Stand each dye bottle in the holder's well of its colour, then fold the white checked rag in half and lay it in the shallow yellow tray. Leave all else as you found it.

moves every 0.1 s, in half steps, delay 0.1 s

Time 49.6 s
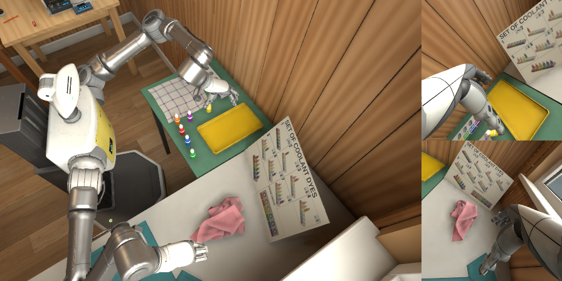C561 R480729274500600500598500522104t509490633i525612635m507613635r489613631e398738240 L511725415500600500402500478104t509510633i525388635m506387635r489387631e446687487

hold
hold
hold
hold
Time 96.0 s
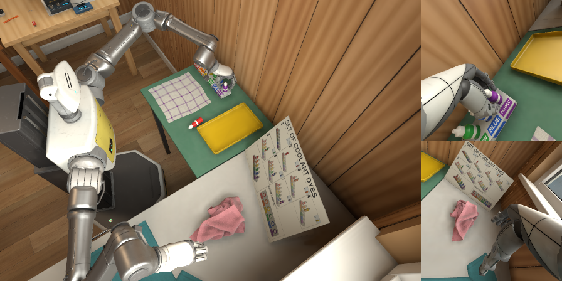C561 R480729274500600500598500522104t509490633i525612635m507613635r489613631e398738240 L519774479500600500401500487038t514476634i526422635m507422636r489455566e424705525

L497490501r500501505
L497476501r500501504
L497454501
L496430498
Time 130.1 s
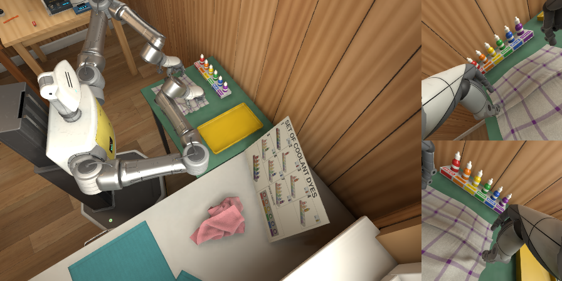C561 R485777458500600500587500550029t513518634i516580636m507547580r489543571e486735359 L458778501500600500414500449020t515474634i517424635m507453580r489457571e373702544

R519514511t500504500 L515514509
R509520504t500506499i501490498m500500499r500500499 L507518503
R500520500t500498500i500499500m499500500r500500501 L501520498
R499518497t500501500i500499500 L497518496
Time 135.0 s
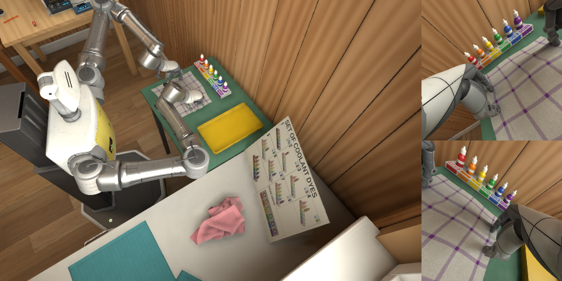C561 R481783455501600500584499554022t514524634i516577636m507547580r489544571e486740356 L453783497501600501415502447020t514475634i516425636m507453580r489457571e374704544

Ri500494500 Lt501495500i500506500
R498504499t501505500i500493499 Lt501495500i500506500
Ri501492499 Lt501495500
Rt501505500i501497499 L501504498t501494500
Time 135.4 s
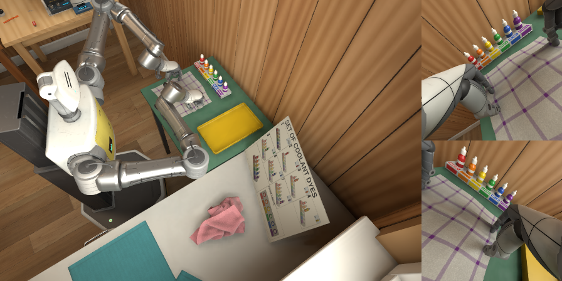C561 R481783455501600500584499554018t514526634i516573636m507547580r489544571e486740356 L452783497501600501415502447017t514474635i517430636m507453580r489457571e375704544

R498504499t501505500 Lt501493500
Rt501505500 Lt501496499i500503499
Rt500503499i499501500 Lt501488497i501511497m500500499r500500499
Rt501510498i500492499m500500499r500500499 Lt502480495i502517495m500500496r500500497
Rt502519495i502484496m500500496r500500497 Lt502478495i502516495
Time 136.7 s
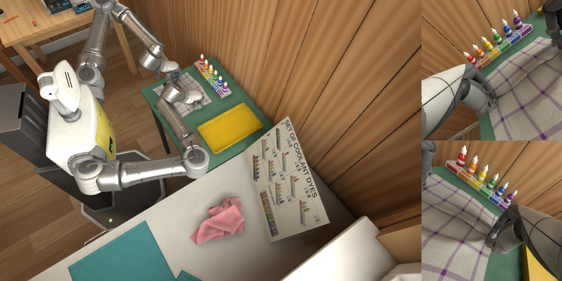C561 R480784456501600500584499554000t517543632i518559633m507548572r489544563e486740356 L453783497502600501415502447000t517461633i518444633m507452571r489456563e375704544

Rt501514495i502486495m500500497r500501498 Lt501483494i503515493m500499498
Rt501514495m500501497 Lt501482494i503516493m500500498r500499498
Rt501515494i503485494r500502499 Lt501482494m500500498r500499499
Rt501516494 Lt501482493r500499499
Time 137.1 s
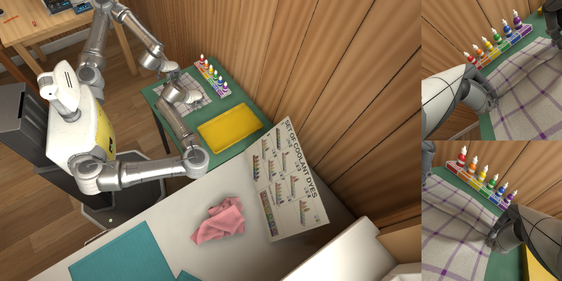C561 R480783456501600500584499554000t517542632i518559633m507548569r489545561e486740356 L453783497502600501415502447000t517460633i520445634m507452569r489455561e375704544

Rt501516494 Lt502481493i501517492
Rt501516494 Lt502481493
Rt501516494i502484494 Lt502481493
Rt501516494 Lt502480492
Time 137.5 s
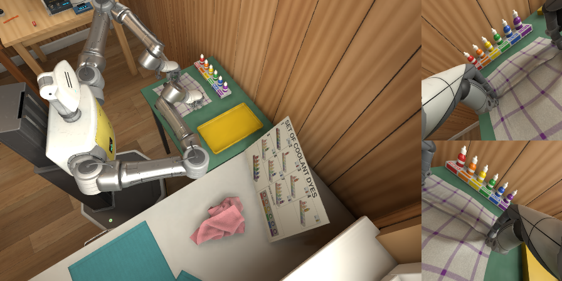C561 R481783456501600500585499553000t517543633i519559634m507549568r489547560e486740356 L453783497502600501415502447000t517460633i518445634m507452568r489454561e375704544

Rt501516494 Lt502480492
Rt501517493i501483493 Lt502480492
R496496498t501518493 L498496499t502480493
R496482498t502518493i503483493 L499482497t502480493
R498468499t501518493e502478501 L499468497t502480492
R498460499t501518493e502474501 L500460496t502480492i504518492
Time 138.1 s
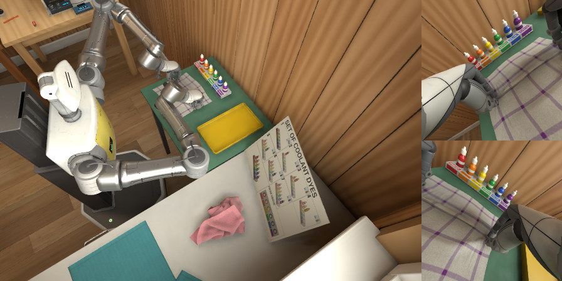C561 R480781456501600500584499553000t517543633i518558634m507549568r489547560e486737356 L453781497502600501415502447000t517460633i518445634m507452568r489454561e374703544

R496466500t501518493e501480503 L500466496t502480492
R498482499t501518493e500488504 L499482497t502480492
Rt501518493i502482492 Lt502479492i504518492
Rt501518493 Lt502479492
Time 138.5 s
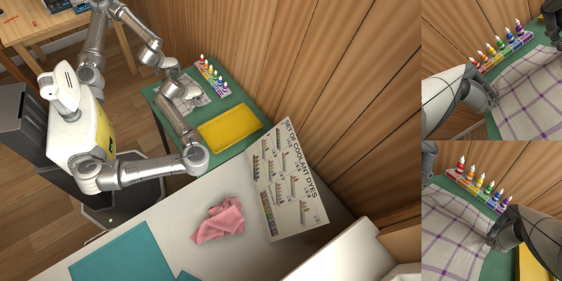C561 R480776456501600500584499554000t518544633i519559634m507549568r489547560e486734357 L453776497502600501415502447000t517460634i518445634m507452568r489454560e372702543

Rt501518493 L499498497t502479492
Rt501518493 Lt502479492i504519492
R498490499t501518493 L499492497t502478492
R498476499t501518493 L499476497t502478491
R499454497t501518493 L499454497t503477491i504519491
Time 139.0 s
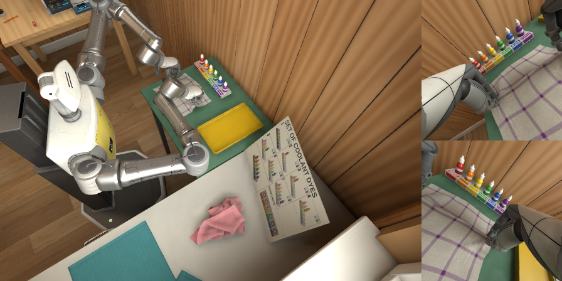C561 R480775456501600500584499554000t518544633i519559634m507549568r489547560e486733357 L453775497502600501415502447000t517461634i518446634m507452568r489454560e372701543

R497426496t501518493i502481492 L499426497t503476491
R497408496t501518493 L499408497t503476491
R499400497t501518492 L498400499t503476491
R499398497t502519492i504481492e495432502 L499400497t503476491
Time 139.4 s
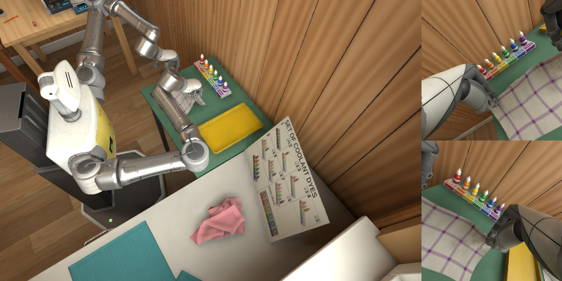C561 R480759456501600500584499553000t518544633i518558634m507549568r489547560e486723358 L453759497502600501416502447000t517461634i518446635m507452568r489454560e367697542

R498398495500502500500t502519492 L503400493t503476491e496476494
R496412476500508500500t502519492 L518412484500506500500t503476491i504520491
R495444440500520500500t502520492e498452466 L546444462500518500500t503476491
R496474414500530500500t502520492e496434438 L573476443499528502500t503476491
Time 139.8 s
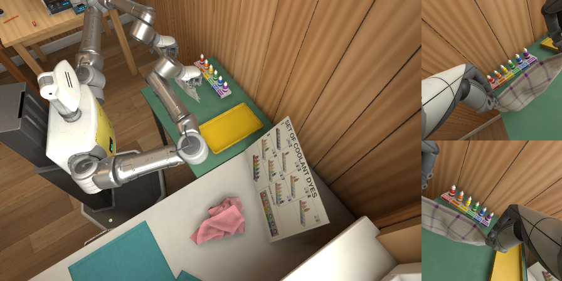C561 R480739452501600500587499550000t517544633i518558635m507549568r489547560e485709355 L456739495502600501414502450000t517461634i518446635m507452568r489454560e371693540

R497492406500534500500t502520492e492426428 L585492436499530502500t503475491
R495498412499534502500t502520492e484424435 L584498438500528500500t503475490i504521490
R493498426499536502500t502520492e476424451 L580500442501528498500t503475490
R490498440497538501500t502520492e472424465 L576500447501528498500t503475490
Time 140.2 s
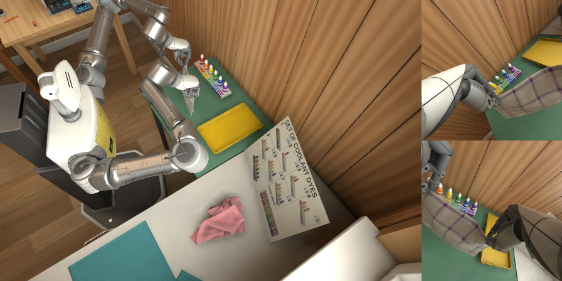C561 R479738434501600501596499527000t517544633i518558635m507549568r489547560e482693341 L474737482500600501405501469000t517461635i518446635m507452568r489454560e391691537

R493500453497536501500t502520492i504480491e471434482 L572500450499526497500t503475490
R496498461498534499500t502520492e476448489 L573500452499524497500t503475490
R498498466500532500500t502520492e481464498 L577502452499524497500t503475490
R501500474500532500500t502520491e481464507 L582502452500526500500t503475490
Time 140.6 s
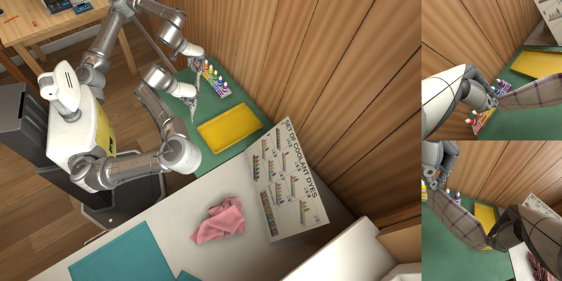C561 R478738424501600501600499498000t517544634i518558635m507549568r489547560e476681338 L492737470501600500400501490000t517461635i518446635m507452568r489454560e407692531

R504500486497532501500t502520491e476458518 L586502454500526500500t503475490
R506498496497530501500t502520492e472456527 L580500460499522497500t503475490
R506498505500530500500t502520492e475464535 L567500470499518497500t503475490
R509496513501532498500t502520492e481474542 L559500477499516497500t503475490
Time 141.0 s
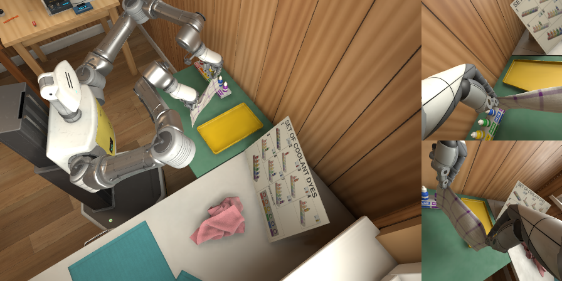C561 R480738423500600500597500475000t517544633i518558635m507549568r489547560e470672342 L509737462500600500400500507000t517461635i518446635m507452568r489454560e421695523

R513500519500536500500t502520492e479476554 L559504483499514497500t503475490
R519508526500536500500t502520492e478482561 L560512490499514497500t503475490
R521522532500534500500t502520492e487500567 L554526497501512498500t503475490
R522540534500534500500t502520492e486506573 L550540501501508498500t503475490
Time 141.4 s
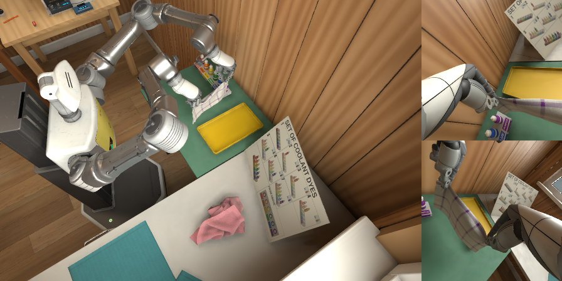C561 R483739427500600500588500453000t517544633i518558635m507549568r489547560e466668355 L521739460500600500401500517000t517461635i518446635m507452568r489454560e430700518

R525552532501536498500t502520492e489514576 L546554506501506498500t503475490
R526562519501532498500t502520492e505530560 L543564498499506497500t503475490
R533572491501518498500t502520491 L545574475t503475490
R539572463501506498500t502520491 L546572453501502498500t503475490
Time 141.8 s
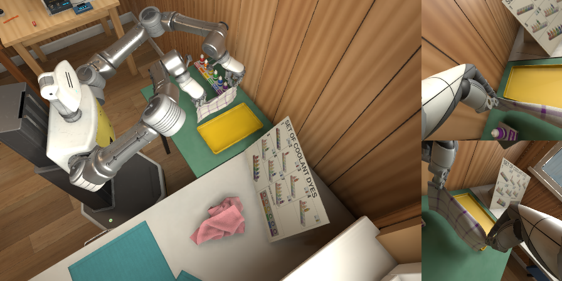C561 R489752433500600499574499433000t517544634i518558635m507549568r489547560e467673366 L531752460500600499402500522000t517461635i518446635m507452568r489454560e437708514

R540560443t502520492 L541560440t503475490
R536548437t502520492 L536548437t503475490
R532542440500500500500t502520492 L532542440t503475490
R534540441t502520492 L534542441t503475490
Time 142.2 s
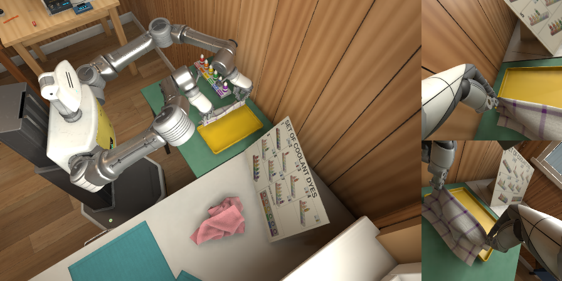C561 R498765422501600500574499432000t517544633i518558635m507549568r489547560e473679357 L540764448500600500403500522000t517461635i518446635m507452568r489454560e446714503

R536542442t502520492 L534542441t503475490
R533540443t502520492 L534540441t503475490
R529534447t502520492 L529534447t503475490
R526528455t502520491e519530460 L525528456t503475490
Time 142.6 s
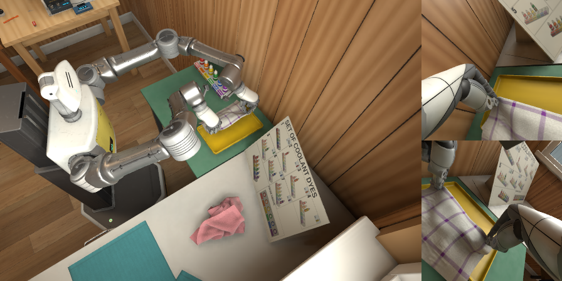C561 R505774410500600499574500432000t517544634i518558635m507549568r489547560e477684347 L548774436500600500403500522000t517461635i518446635m507452568r489454560e454720491

R522522462t502520491e514526465 L520522461t503475490
R521518465t502520492 L519518465t503475490
R516512470t502520492 L516512470t503475490
R511508476t502520492 L511506476t503475490
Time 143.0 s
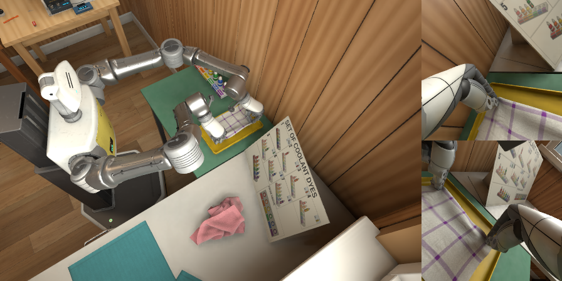C561 R511779401500600499574499432000t517544633i518558635m507549568r489547560e479688340 L554779427500600500402500522000t517461635i518446635m507452568r489454560e457723482

Rt502520492 L503502488t503475490
Rt502520492 Lt503475490
R499498502t502520492 Lt503475490
Rt502520492 L497498501t503475490
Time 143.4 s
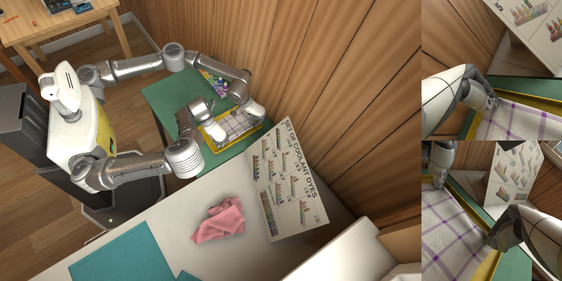C561 R512780399500600499574499432000t517544634i518558635m507549568r489547560e480688339 L554780425501600500402501522000t517461635i518446635m507452568r489454560e458723480

R498498499t502520492 Lt503475490
Rt502520491 Lt503475490
R497498501t502520491 Lt503475490
R496498503t502520492 L497498501t503475490
Rt502520492 Lt503475490
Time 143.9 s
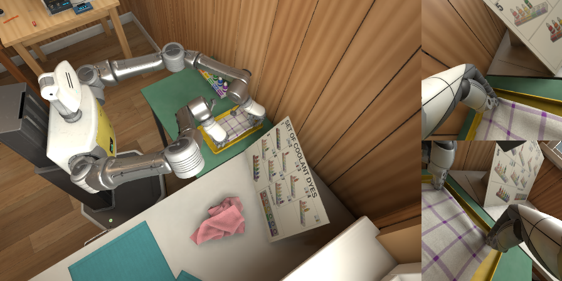C561 R512780399500600499574499432000t517544633i518558635m507549568r489547560e480689339 L554780425501600500402501522000t517461635i518446635m507452568r489454560e458723480

Rt502520492 Lt503475490
R498498499t502520492 Lt503475490
Rt502520492 Lt503475490
R498486499t502520492 L496486498t503475490
R499472497t502520492 L498472499t503475490
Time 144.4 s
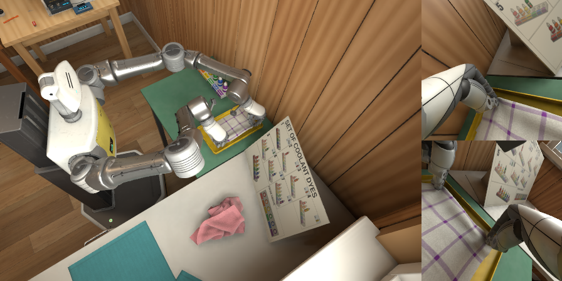C561 R512779400500600499574499432000t517544634i518558635m507549568r489547560e479688339 L555779425501600500402501522000t517461635i518446635m507452568r489454560e458723480

R500450496t502520492 L499448497t503475490
R501430494t502520492 L501428494t503475490
R502418490t502520491e479458484 L502418492t503475490
R502418490t502520491e476458485 L502416490t503475490
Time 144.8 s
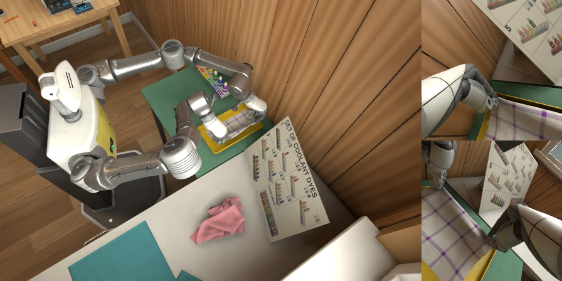C561 R512765398501600500574499432000t517544634i518558635m507549568r489547560e476681335 L555765424501600500402501522000t517461635i518446635m507452568r489454560e458716478

R504418491t502520492 L503418488t503475490
R505420489t502520492 L503420488t503475490
R504434491t502520492 L502434490t503475490
R503454495t502520492 L503454495t503475490
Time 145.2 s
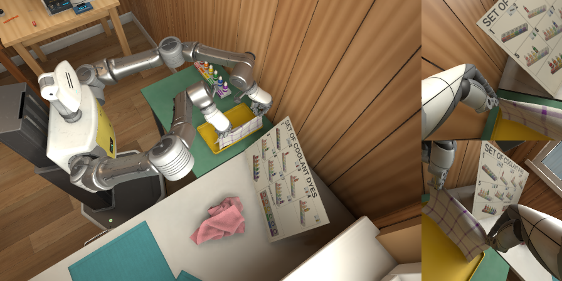C561 R514748396500600500574500432000t517544634i518558635m507549568r489547560e471673331 L556748422501600500403501522000t517461635i518446635m507452568r489454560e458709473

R502476496t502520492 L501476498t503475490
Rt502520492 Lt503475490
R497498501t502520492 Lt503475490
Rt502520492 Lt503475490
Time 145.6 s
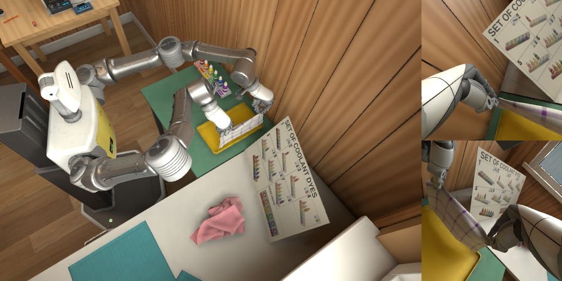C561 R514747396500600500574499432000t517544634i518558635m507549568r489547560e470672330 L557746422501600500402501522000t517461635i518446635m507452568r489454560e458707471

Rt502520492 L496498500t503475490
Rt502520492 Lt503475490
Rt502520492 Lt503475490
Rt502520492 Lt503475490
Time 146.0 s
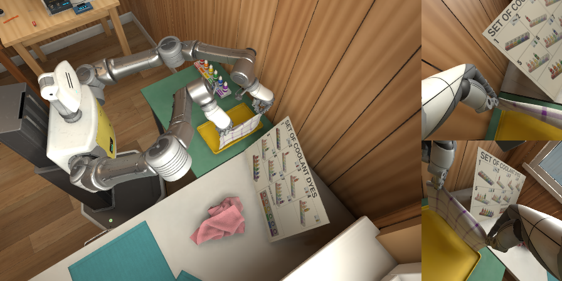C561 R514746396500600499574499432000t518544634i518558635m507549568r489547560e470672331 L557746422501600500402501522000t517461635i518446635m507452568r489454560e458707472

Rt502520492 Lt503475490
Rt502520492 Lt503475490
Rt502520492 Lt503475490
Rt502520492 Lt503475490
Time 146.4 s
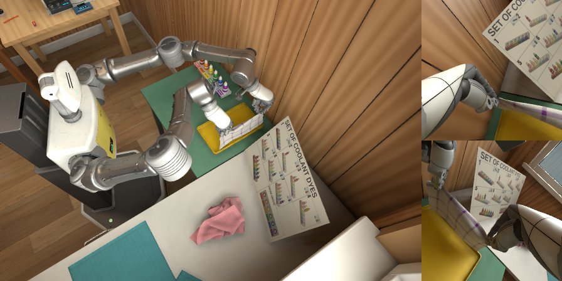C561 R514746396500600499574499432000t518544634i518558635m507549568r489547560e470672331 L557746422501600500402501522000t517461635i518446635m507452568r489454560e458707472

Rt502520492 Lt503475490
R496502503t502520492 L494502504t503475490
R490514511t502520492 L490514513t503475490
R483530523t502520492 L483528523t503475490
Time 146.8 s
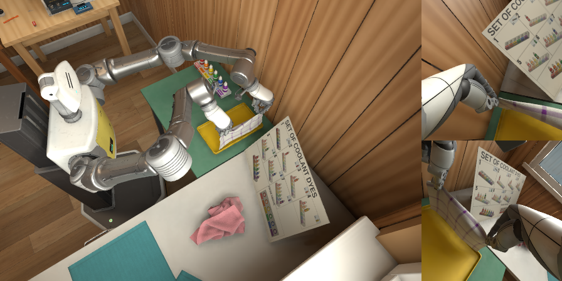C561 R513749397500600500574499432000t518544634i518558635m507549568r489547560e471673332 L556749423501600500402501522000t517461635i518446635m507452568r489454560e458708474

R477546536t502520492 L478544534t503475490
R473556543t502520492 L472556542t503475490
R471560544t502520492e516526551 L470560546t503475490
R472560542t502520492e515526553 L471560544t503475490
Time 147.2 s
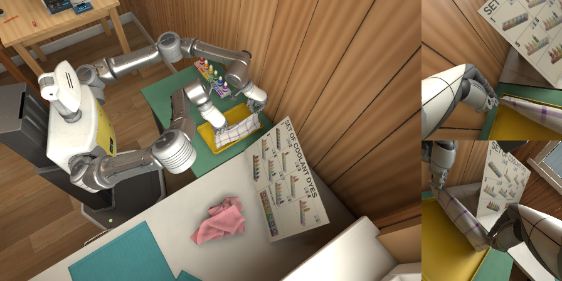C561 R508761406500600499574499432000t518544634i518558635m507549568r489547560e474677341 L550761432501600500402501522000t517461635i518446635m507452568r489454560e455713486

R472560542t502520492 L470560541t503475490
R472558540t502520492 L471558539t503475490
R474552536t502520491 L474552536t503475490
R477542531t502520491 L478542534t503475490
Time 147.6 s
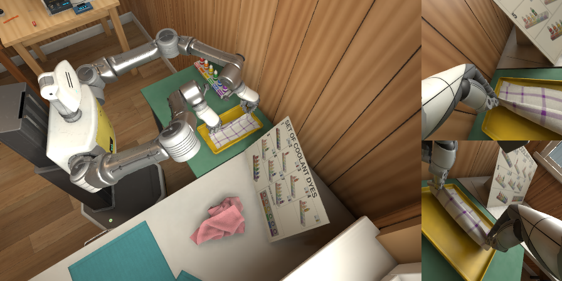C561 R502773415500600499573499432000t518544634i518558635m507549568r489547560e476684352 L545773441501600500402501522000t517461635i518446635m507452568r489454560e450718497

R478532529t502520492 L479532530t503475490
R481526526t502520492 L480526528t503475490
R482520525t502520492 L480520524t503475490
R485514517t502520492 L484514519t503475490
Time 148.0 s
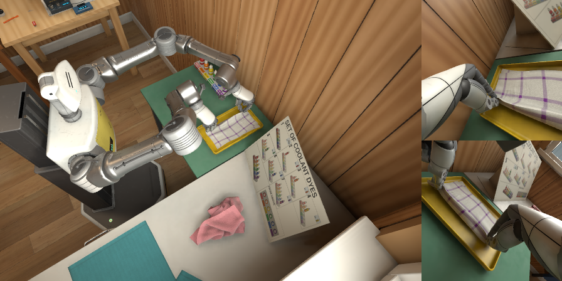C561 R499779420501600499573499432000t518544634i518558635m507549568r489547560e477688359 L541779446501600500402501522000t517461635i518446635m507452568r489454560e447721504

R492506507t502520492 Lt503475490
R497500501t502520492 Lt503475490
Rt502520492 Lt503475490
Rt502520492 L497498496t503475490
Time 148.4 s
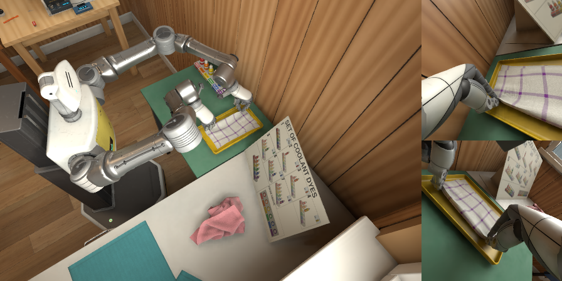C561 R498780422500600499574499432000t518544634i518558635m507549568r489547560e477689361 L541780448501600500402501522000t517461635i518446635m507452568r489454560e446721505

Rt502520492 Lt503475490
Rt502520492 L498498499t503475490
Rt502520492 Lt503475490
R499502497t502520492 L499502497t503475490
R499504497t502520492 L499504497t503475490
Rt501514494i502486494m500500502r500499502 Lt502481493i503514494m500500502r500500501
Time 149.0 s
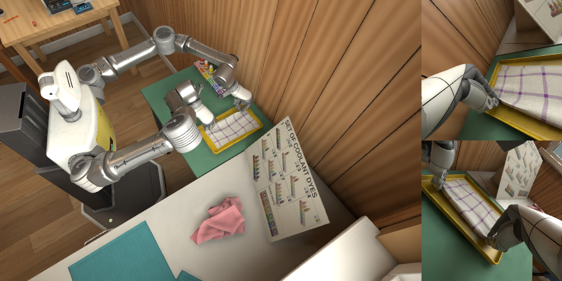C561 R498780422500600499574499432000t518544634i518558635m507549568r489547560e477689361 L541780448501600500402501522000t517461635i518446635m507452568r489454560e446722505

Rt499499498i500501498m500500504r500497506 Lt500497497i500497499m500501506r500501506
R499496497t498485500i499513500m500498509r500499507 L496496498t498510500i496481501m500503509r500503508
R500494496t497482501i498517501m500499506r500497508 L496494498t498514500i494478500m500501509r500501506
R500494496r500499506 L499492497t498514501i496482500m500500507r500501505
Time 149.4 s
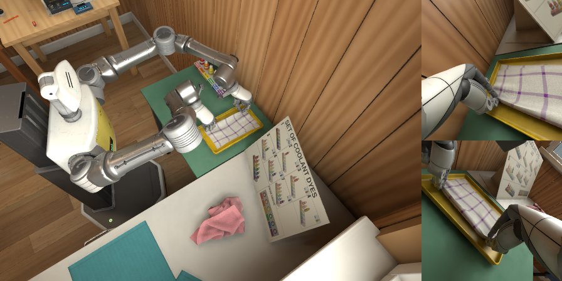C561 R498780421500600499574499432003t516537633i517565634m507547575r489545567e477689360 L541780448501600500402501522004t516464634i518436635m507454575r489456567e446721505

R500494496t499494501i499506501m500500502 Lt499506500i498494500m500500503
Ri500501500m500500502 L499494497i499499500m500500501r500501503
R499494497m500500502 L498494499r500500501
R499484497m500500502 L498484499i500501500
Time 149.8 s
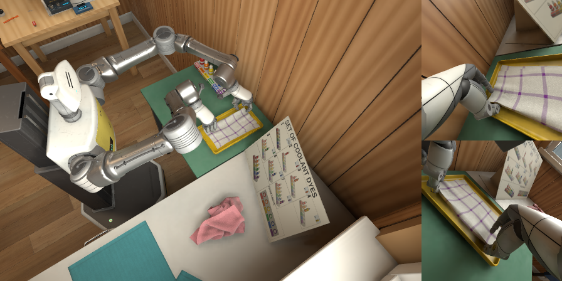C561 R498779421500600499574499432018t515527634i516575635m507547578r489544571e477688360 L541779447501600500402501522018t515474634i516425635m507454580r489457571e446721505

R499472497m500500502 L496472498t500501500i500499500
R502450490t499496500i500503500m500500502e489472486 L502450490t499505500i500495500
R506430483t499493499i500507500e485460475 L508430482t499508500i500492500
R512420475t499490499i500510500e486460465 L513418473t498510500i500490500
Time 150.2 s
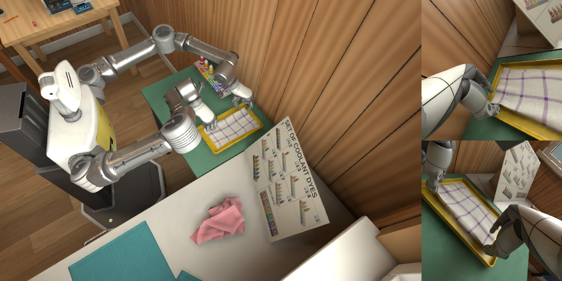C561 R499772420501600499573499432021t514525635i516577635m507547580r489544571e475682356 L541772447501600500402501522023t514476634i516422635m507453580r489456571e447717503

R516420470t499490500i500510500e485462460 L516418466t499509500i500491500
R514436474t499493500i500507500 L515436472
R508456482 L509458480
R503478493 L504478491
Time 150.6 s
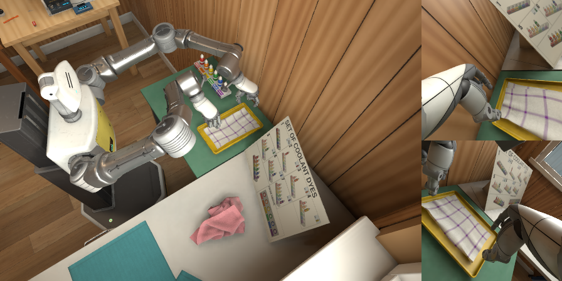C561 R502756414500600500574500432038t513514634i516588635m507547580r489544571e472675349 L545756440500600500402500522038t513486634i516412635m507453580r489456571e449710496

R501492498
hold
L498498499
hold
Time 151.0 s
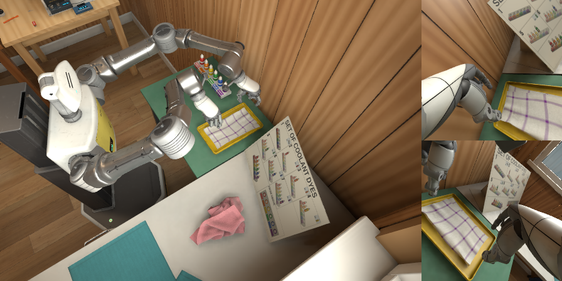C561 R503755414500600499574499432038t513513634i516589635m507547580r489544571e472675349 L545755440501600500402501522038t512487634i516412635m507453580r489456571e450710496

hold
hold
hold
hold
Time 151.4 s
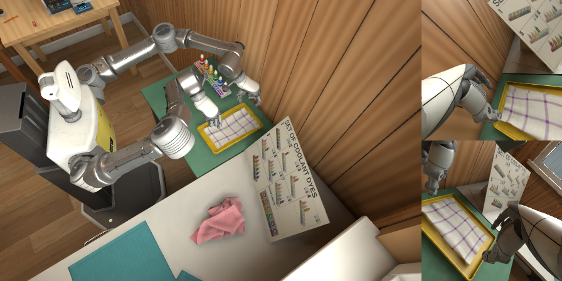C561 R503755414500600499574499432038t513513634i516589635m507547580r489544571e472675349 L545755440501600500402501522038t512487634i516412635m507453580r489456571e450710496

hold
hold
hold
hold
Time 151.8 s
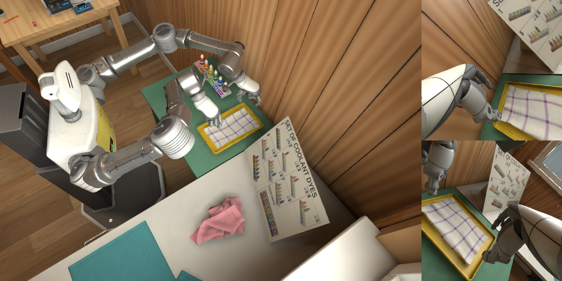C561 R503755414500600499574499432038t513513634i516589635m507547580r489544571e472675349 L545755440501600500402501522038t512487634i516412635m507453580r489456571e450710496

done
